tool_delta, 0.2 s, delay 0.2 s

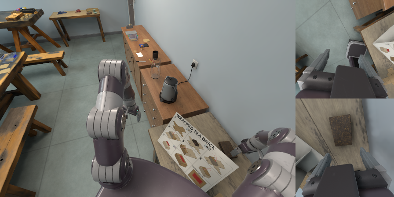R 602 817 256, 0 100 0, 99 0 14, 94. L -110 711 461, 0 100 0, 91 0 -41, 94. Base. Camera 933, 0 75 67, 100 0 0

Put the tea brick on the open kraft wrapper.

R555498547500501507500 L501500501 B500500500
